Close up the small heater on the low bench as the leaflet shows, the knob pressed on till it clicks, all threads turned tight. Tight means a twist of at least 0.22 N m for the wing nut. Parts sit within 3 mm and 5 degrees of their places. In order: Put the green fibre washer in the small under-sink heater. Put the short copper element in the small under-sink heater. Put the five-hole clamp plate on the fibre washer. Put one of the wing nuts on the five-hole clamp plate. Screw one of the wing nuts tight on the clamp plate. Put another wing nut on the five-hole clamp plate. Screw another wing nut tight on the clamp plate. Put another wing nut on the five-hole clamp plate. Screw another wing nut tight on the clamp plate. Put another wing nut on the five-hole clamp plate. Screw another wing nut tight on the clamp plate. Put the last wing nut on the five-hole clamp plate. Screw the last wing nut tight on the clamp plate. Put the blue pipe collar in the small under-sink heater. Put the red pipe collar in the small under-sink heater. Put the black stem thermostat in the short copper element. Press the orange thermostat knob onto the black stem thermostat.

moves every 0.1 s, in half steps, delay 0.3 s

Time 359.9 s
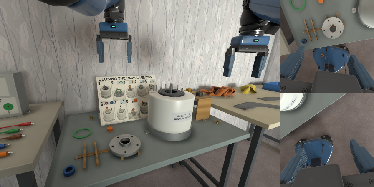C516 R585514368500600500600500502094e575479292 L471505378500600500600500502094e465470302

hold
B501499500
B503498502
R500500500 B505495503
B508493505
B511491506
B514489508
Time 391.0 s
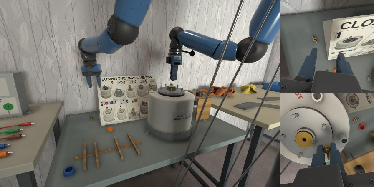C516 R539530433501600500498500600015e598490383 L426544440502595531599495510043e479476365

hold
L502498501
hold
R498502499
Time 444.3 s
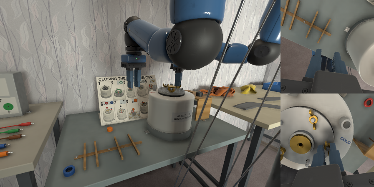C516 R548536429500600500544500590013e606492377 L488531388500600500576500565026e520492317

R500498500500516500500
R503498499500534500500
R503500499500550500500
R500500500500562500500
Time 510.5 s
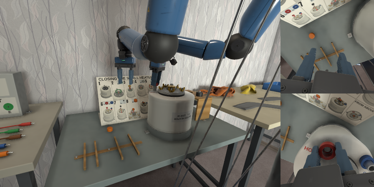C516 R516537433490599506552500586034e589487386 L476533416500600501597500477048e508491344

R501510498
R503512499
R501510498
R501510498
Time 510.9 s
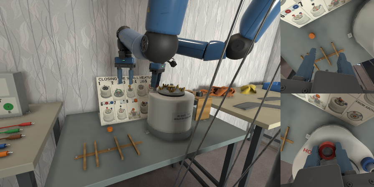C516 R516540433490599506552500586034e589487386 L476533416500600501597500477048e508491344

R501510498
R503512499
R501512498
R501510498
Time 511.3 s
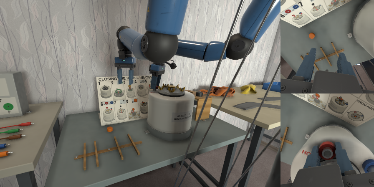C516 R516542433490599506552500586034e589487386 L476533416500600501597500477048e508491344

R501508498
hold
hold
R503500499500500500513
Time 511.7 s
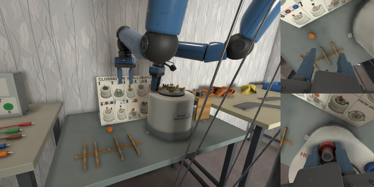C516 R516544433490599506552500586034e589487385 L476533416500600501597500477048e508491344

hold
hold
R501496498
R500474500
R502450501500500500515
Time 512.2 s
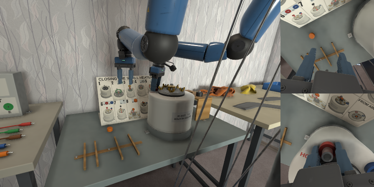C516 R516545433490599506552500586046e589487385 L476533416500600501597500477048e508491344

R517434507502504501500
R539430517505506503500
R572454528508512507500
R600484538509516512500
